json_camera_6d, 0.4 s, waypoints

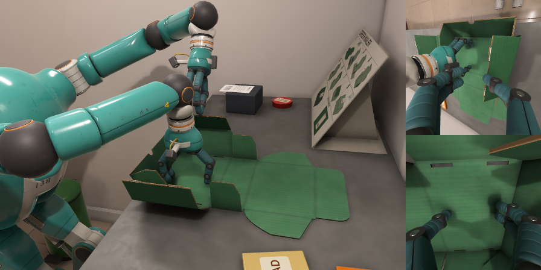R -36 104 814, 8 84 53, -96 -8 27, 80, tips 0 -49 145, 12 49 146, -12 48 147. L -14 -68 830, -7 100 0, 29 2 96, 34, tips 0 26 145, 12 -25 147, -12 -26 146. Base. Camera 1321, -7 -89 -44
{"right": {"position": [-0.036, 0.104, 0.814], "rotation": [-0.267, 0.534, -0.802, -0.961, -0.081, 0.265], "gripper": 0.080, "thumb": [0.000, -0.049, 0.145], "index": [0.012, 0.049, 0.146], "middle": [-0.012, 0.048, 0.147]}, "left": {"position": [-0.014, -0.068, 0.830], "rotation": [-0.956, -0.066, 0.287, 0.286, 0.017, 0.958], "gripper": 0.034, "thumb": [0.000, 0.026, 0.145], "index": [0.012, -0.025, 0.147], "middle": [-0.012, -0.026, 0.146]}, "base": [0.000, 0.000, 0.000]}

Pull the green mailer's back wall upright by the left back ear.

{"right": {"position": [-0.035, 0.119, 0.821], "rotation": [-0.270, 0.538, -0.799, -0.958, -0.064, 0.281], "gripper": 0.082, "thumb": [0.000, -0.049, 0.145], "index": [0.012, 0.052, 0.148], "middle": [-0.012, 0.048, 0.147]}, "left": {"position": [-0.014, -0.080, 0.823], "rotation": [-0.954, -0.069, 0.291, 0.293, -0.015, 0.956], "gripper": 0.035, "thumb": [0.000, 0.026, 0.145], "index": [0.012, -0.026, 0.146], "middle": [-0.012, -0.026, 0.146]}, "base": [0.000, 0.000, 0.000]}
